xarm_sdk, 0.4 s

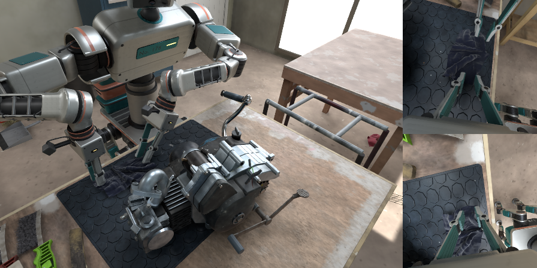R 498 -469 23, 1 0 -100, -100 -3 -1, 29. L 512 -310 26, 0 -54 -84, -100 -2 2, 27. Camera 1092 -624 654, -54 55 -64, 69 72 3
right.set_servo_cartesian([498.4, -469.1, 22.8, -179.7, -0.1, -88.2])
right.set_gripper_position(170)
left.set_servo_cartesian([512.3, -309.5, 26.1, 178.7, -32.8, -88.0])
left.set_gripper_position(162)

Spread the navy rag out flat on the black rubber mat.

right.set_servo_cartesian([499.2, -469.6, 19.8, -179.7, 0.0, -88.2])
right.set_gripper_position(171)
left.set_servo_cartesian([512.7, -310.9, 23.1, 178.5, -32.8, -87.9])
left.set_gripper_position(163)
